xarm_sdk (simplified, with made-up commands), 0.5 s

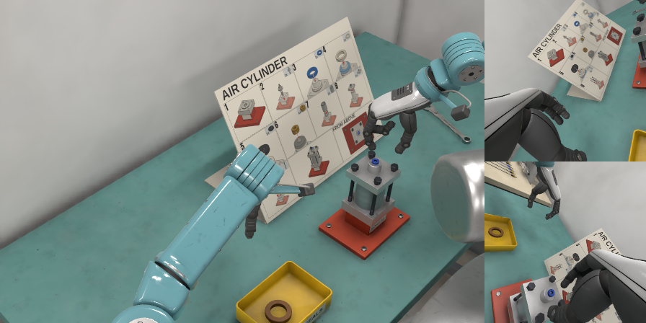R 508 -112 215, 0 0 -100, 69 72 0, 21, tips 15 21 124, 15 70 125, 6 44 74. L 526 189 172, 0 0 -100, -96 28 0, 57, tips 15 -10 124, 21 -83 126, 4 -83 125. Base. Camera -159 616 1005, 64 -40 -66, -52 -85 0
right.set_servo_cartesian([507.8, -111.7, 215.4, -179.8, 0.2, 136.3])
right.set_gripper_position(186)
right.move_thumb(14.8, 20.5, 124.4)
right.move_index(15.4, 69.6, 125.4)
right.move_middle(6.3, 43.5, 74.5)
left.set_servo_cartesian([525.7, 189.3, 171.9, -179.9, 0.2, -106.4])
left.set_gripper_position(509)
left.move_thumb(15.2, -10.3, 124.4)
left.move_index(21.5, -82.8, 125.5)
left.move_middle(4.1, -82.8, 125.2)
base.move(0.0, 0.0, 0.0)

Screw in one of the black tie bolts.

right.set_servo_cartesian([503.6, -118.5, 211.6, -179.9, 0.3, 159.9])
right.set_gripper_position(105)
right.move_thumb(14.9, 27.4, 124.0)
right.move_index(15.5, 64.9, 125.3)
right.move_middle(6.3, 43.5, 73.5)
left.set_servo_cartesian([525.6, 189.3, 172.1, -179.9, 0.2, -106.4])
left.set_gripper_position(515)
left.move_thumb(15.3, -10.2, 124.4)
left.move_index(21.4, -83.0, 125.5)
left.move_middle(4.1, -82.9, 125.2)
base.move(0.1, 0.0, 0.0)
